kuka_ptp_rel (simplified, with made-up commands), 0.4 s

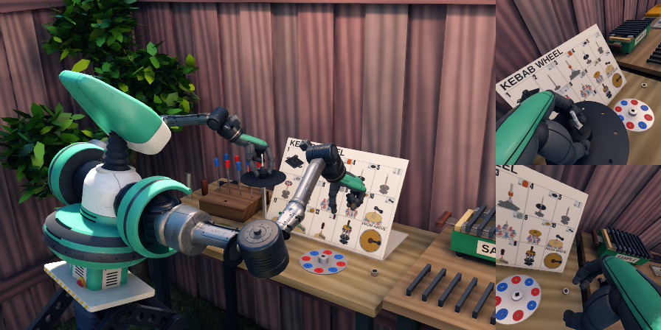R joints 105 84 -73 107 -100 73 -139, 541 -393 241, 4 17 -99, 97 -25 0, 41, tips 15 19 124, 23 75 126, 6 75 125, -10 40 66, -22 40 59. L joints 115 31 -87 99 83 -59 62, 554 -59 254, -10 -37 -92, -95 31 -2, 24, tips 14 -27 124, 23 -66 126, 5 -66 125, -10 -43 56, -22 -42 51. Torso joints 168. Base. Camera -529 -1230 888, 61 70 -36, 74 -67 -5

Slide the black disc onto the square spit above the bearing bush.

R: PTP_REL {A1 0.03, A2 -0.05, A3 0.02, A4 -0.07, A5 0.01, A6 0.05, A7 -0.02}
R: GRIP(41.0)
L: PTP_REL {A1 -6.69, A2 1.03, A3 -5.91, A4 2.24, A5 -8.46, A6 8.17, A7 2.10}
L: GRIP(8.7)
